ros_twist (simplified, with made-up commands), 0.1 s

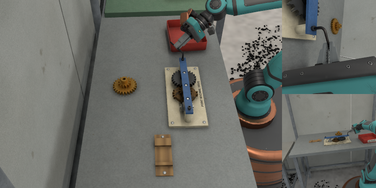R 482 122 118, 67 53 -52, 40 32 86, 5. Camera 469 1198 971, 11 -67 -73, -99 -13 -4

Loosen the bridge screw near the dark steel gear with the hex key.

twist: {linear: {x: 0.018, y: 0.014, z: 0.000}, angular: {x: 0.00, y: 0.00, z: 0.38}}
gripper: {position: 0.000}
